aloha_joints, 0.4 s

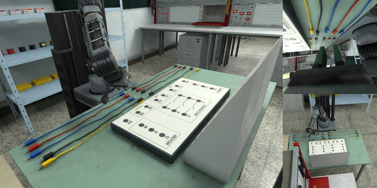R joints 32 20 105 22 93 28, 379 -115 111, -28 62 -73, -91 -41 0, 22. Torso joints 341. Base. Camera 906 -589 431, -59 66 -46, 76 64 -5
[0.557, 0.342, 1.826, 0.387, 1.627, 0.481, 0.24, 0.341, 0.000, 0.000, 0.000]

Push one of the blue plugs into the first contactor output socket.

[0.662, 0.392, 1.958, 0.566, 1.557, 0.505, 0.24, 0.341, 0.000, 0.000, 0.000]
